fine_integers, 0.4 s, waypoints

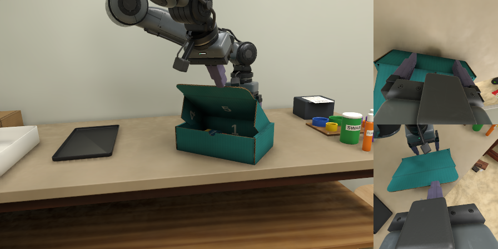R 162 -56 223, 62 -5 -78, -8 -100 0, 0. L 371 -42 68, 0 0 -100, -8 -100 0, 94. Base. Camera -501 -320 317, 84 46 -28, 47 -88 -4
16213,-5624,22297,29389,-1118,10205,0,37057,-4249,6803,-31353,1305,-10,9352,0,0,0

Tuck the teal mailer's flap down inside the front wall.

16654,-5389,19797,29438,-1105,10238,42,36786,-4167,6803,-31340,1323,-53,9400,4,4,1
